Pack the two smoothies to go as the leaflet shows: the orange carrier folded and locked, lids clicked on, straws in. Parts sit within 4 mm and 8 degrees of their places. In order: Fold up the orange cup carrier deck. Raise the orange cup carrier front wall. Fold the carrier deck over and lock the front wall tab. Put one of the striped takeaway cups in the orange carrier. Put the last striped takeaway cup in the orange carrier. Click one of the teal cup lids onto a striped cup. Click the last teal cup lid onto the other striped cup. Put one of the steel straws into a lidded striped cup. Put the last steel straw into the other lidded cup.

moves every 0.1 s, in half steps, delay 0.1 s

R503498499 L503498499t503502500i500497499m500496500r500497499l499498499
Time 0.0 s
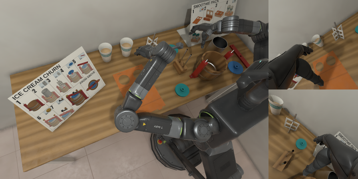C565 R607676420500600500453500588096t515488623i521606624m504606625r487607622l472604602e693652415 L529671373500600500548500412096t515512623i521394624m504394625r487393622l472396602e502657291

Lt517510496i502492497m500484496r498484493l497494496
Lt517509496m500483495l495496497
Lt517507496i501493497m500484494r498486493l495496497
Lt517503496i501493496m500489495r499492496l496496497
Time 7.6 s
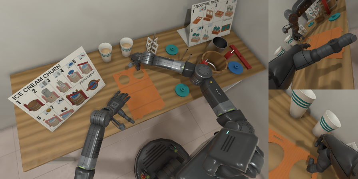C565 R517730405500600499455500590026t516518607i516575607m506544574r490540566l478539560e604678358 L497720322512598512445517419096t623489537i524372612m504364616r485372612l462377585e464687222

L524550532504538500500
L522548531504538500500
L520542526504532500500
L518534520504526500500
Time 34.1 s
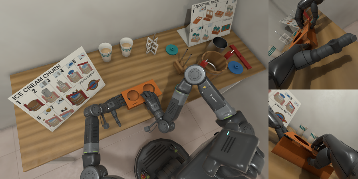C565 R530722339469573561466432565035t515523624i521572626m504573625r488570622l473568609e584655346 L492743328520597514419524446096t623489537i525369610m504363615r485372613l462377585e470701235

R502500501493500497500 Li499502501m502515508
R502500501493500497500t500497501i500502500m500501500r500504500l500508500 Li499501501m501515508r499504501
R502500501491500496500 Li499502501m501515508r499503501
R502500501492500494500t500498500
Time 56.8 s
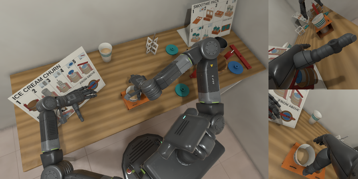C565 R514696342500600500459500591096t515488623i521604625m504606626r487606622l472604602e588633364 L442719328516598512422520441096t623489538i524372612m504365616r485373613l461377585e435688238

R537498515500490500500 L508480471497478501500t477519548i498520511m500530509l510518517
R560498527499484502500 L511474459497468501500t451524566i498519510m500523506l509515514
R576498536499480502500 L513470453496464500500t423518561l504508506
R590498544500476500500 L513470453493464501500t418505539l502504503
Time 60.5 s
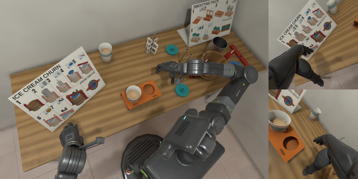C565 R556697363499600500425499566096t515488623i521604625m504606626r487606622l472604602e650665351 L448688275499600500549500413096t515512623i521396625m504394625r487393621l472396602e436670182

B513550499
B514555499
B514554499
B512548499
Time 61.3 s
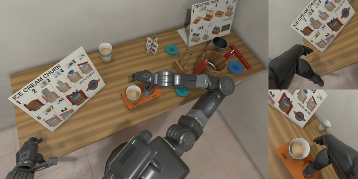C565 R522696347500600500425500566096t516488623i521604625m504606626r487606622l472604602e619666335 L413690259500600500549500413096t515512623i521396625m504394625r487393621l472396602e403670169

B500500500
hold
hold
hold
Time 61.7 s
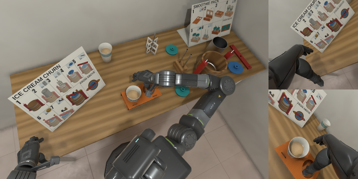C565 R523696348500600500425500566096t516488623i521604625m504606626r487606622l472604602e619665336 L414689259500600500549500413096t515512623i521396625m504394625r487393621l472396602e404670168

hold
hold
hold
R499498502
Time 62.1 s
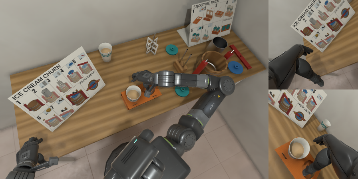C565 R523696348500600500425500566096t516488623i521604625m504606626r487606622l472604602e618665336 L414689259500600500549500413096t515512623i521396625m504394625r487393621l472396602e403670168

R488498514500504500500
R475498533500512500500
R457498556500520500500
R445496575500524500500
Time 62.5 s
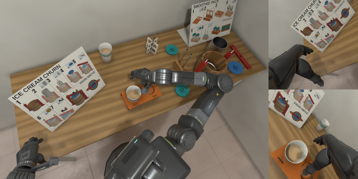C565 R518696354500600500430500572096t516488623i521604625m504606626r487606622l472604602e613662340 L414689259500600500549500413096t515512623i521396625m504394625r487393621l472396602e403670168

R436496586500528500500
R432496591502530501500e418462540
R431496593502530501500e414464536
R431494593502530501500e411472532
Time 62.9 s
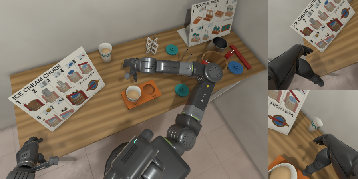C565 R503696373500600500446500584096t516488623i521604625m504606626r487606622l472604602e596655349 L414689260500600500549500413096t515512623i521396625m504394625r487393621l472396602e403670168

R431496593502532501500e406478528
R433494593502532501500e402478522
R433496593502532501500
R433494593502532501500
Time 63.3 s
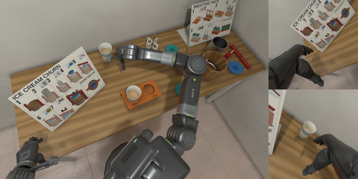C565 R489695393500600499467501594096t516488623i521604625m504606626r487606622l472604602e575650354 L414689260500600500549500413096t515512623i521396625m504394625r487393621l472396602e403670168

R434496592502530501500
R435494590502530501500
R440494581502528501500
R447494571504524502500
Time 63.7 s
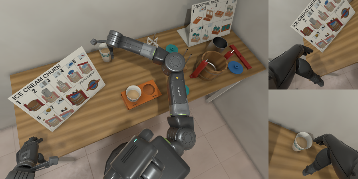C565 R475695412500600498488502599096t516488623i521604625m504606626r487606622l472604602e549651353 L414689260500600500549500413096t515512623i521396625m504394625r487393621l472396602e403670168

R458494558504520502500
R470494546502516501500
R482496527502510501500
hold
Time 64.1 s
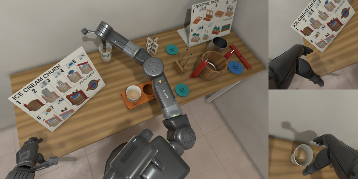C565 R467694422500600499500501600096t516488623i521604625m504606626r487606622l472604602e529654348 L414689259500600500549500413096t515512623i521396625m504394625r487393621l472396602e404670168

hold
hold
hold
hold
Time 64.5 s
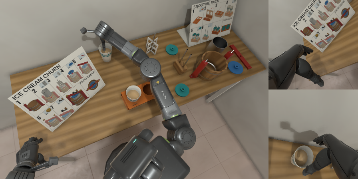C565 R467694422500600500500500600096t516488623i521604625m504606626r487606622l472604602e529655348 L414689259500600500549500413096t515512623i521396625m504394625r487393621l472396602e404670168

R504498500
hold
hold
hold
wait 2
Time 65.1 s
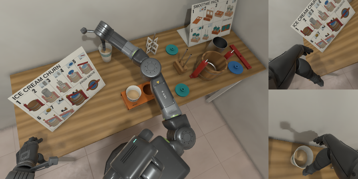C565 R467694422500600500500500600096t516488623i521604625m504606626r487606622l472604602e529654348 L414689259500600500549500413096t515512623i521396625m504394625r487393621l472396602e404670168

hold
R504514500
R505532498
R504548500
R503554499
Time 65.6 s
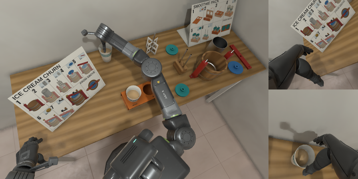C565 R467700422500600500500500600096t516488623i521604625m504606626r487606622l472604602e531657349 L414689259500600500549500413096t515512623i521396625m504394625r487393621l472396602e404670168

R503550499
R503540499
R503530499
R503522499
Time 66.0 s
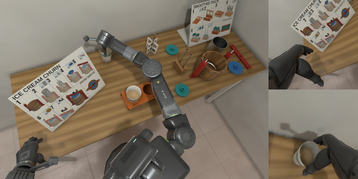C565 R467710422500600500500500600096t515488623i521604625m504606626r487606622l472604602e532661351 L414689259500600500549500413096t515512623i521396625m504394625r487393621l472396602e404670168

R503512499
hold
Rt500502501
hold
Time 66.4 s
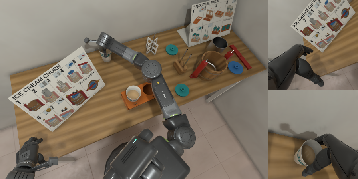C565 R467711422500600500500500600096t515486622i521604625m504606626r487606622l472604602e532662351 L414689259500600500549500413096t515512623i521396625m504394625r487393621l472396602e404670168

Rt500503501
Rt500504501
Rt500503501i501500500m500495500r500495499l500496502
Rm500489500r500489499l500492504
Rm500489500r500489500l500490505
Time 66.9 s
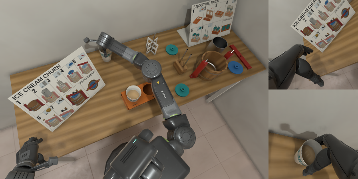C565 R467712422500600500500500600096t515487623i521603625m504601626r488600621l473598605e532662351 L414689259500600500549500413096t515512623i521396625m504394625r487393621l472396602e404670168

Ri500501500m500490500r500495500l500495502
Rt500514504i499497501m500503500r500501500l499503499
Rt501523504i499492502m500503500
Rt501528504i499488503m500501500
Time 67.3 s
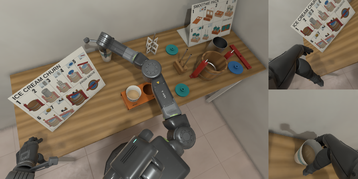C565 R467711422500600500500500600094t515492624i521604625m504597626r487597621l472595607e532662351 L414689259500600500549500413096t515512623i521396625m504394625r487393621l472396602e404670168

Rt501523503i500486503
Ri500483504m500497500r500499500
Rt500517501i499482504l500499500
Ri499484504
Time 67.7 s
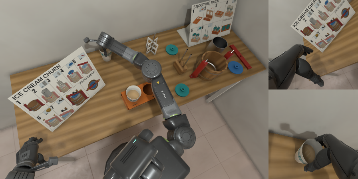C565 R467711422500600500500500600086t515498625i522604625m504594626r487596621l472597606e532662351 L414689259500600500549500413096t515512623i521396625m504394625r487393621l472396602e404670168

Ri499486503
hold
R503490497
R504470500t501515502i499483504
R504444500500498500500
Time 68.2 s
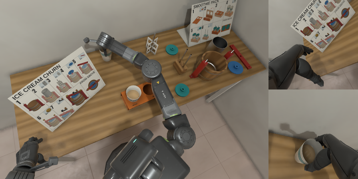C565 R467711422500600500500500600083t514500625i521602625m504594626r487596621l472596606e532661351 L414689260500600500549500413096t515512623i521396625m504394625r487393621l472396602e404670168

R506424496500494500500
R514420486500486500500t502518502i499486503
R528424475500474500500
R549440460499466502500
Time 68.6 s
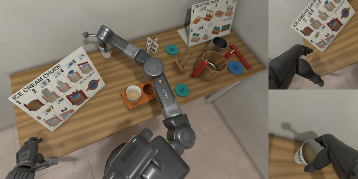C565 R469696421500600500493500600087t514496625i522603625m504594626r487596621l472596606e539653351 L414689259500600500549500413096t515512623i521396625m504394625r487393621l472396602e404670168

R570462442499466502500
R584480429500468500500
R588490419500472500500
R591494417497474501500e629502491
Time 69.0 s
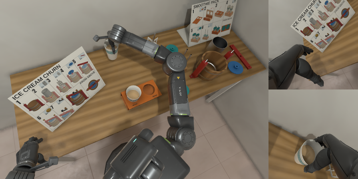C565 R483689408500600501469499595088t514496624i522603625m504594626r487596621l472596606e568650354 L414689260500600500549500413096t515512623i521396625m504394625r487393621l472396602e404670168

R591496417497474501500e624510482
R590498418498474499500e617516475
R590498418498472499500
R588498418498472499500
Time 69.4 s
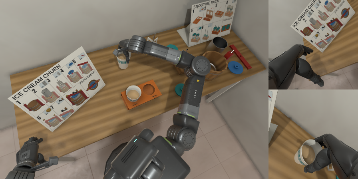C565 R502689391499600501451499587088t514496624i522603625m504594626r487596621l472596606e594654349 L414689260500600500549500413096t515512623i521396625m504394625r487393621l472396602e404670168

R588498418498474499500
R588498418498474499500
R590496418498474499500
R588496419498474499500
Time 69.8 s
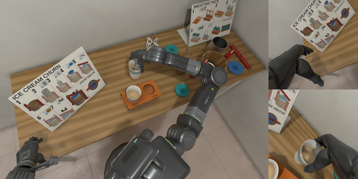C565 R521690374499600501435499576088t514496624i522603625m504594626r487596621l472596606e615663339 L414689260500600500549500413096t515512623i521396625m504394625r487393621l472396602e403670168

R583498424498476499500
R570498436498478499500
R552498452496484498500
R532498470498490499500t503519502i498485503
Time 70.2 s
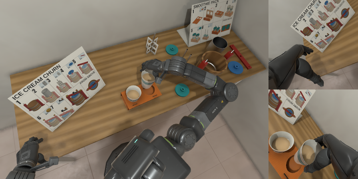C565 R537690359499600501424499564088t514496624i522603625m504594626r487596621l472596606e627673327 L414689259500600500549500413096t515512623i521396625m504394625r487393621l472396602e403670168

R512498488498496499500
R502496496
hold
hold
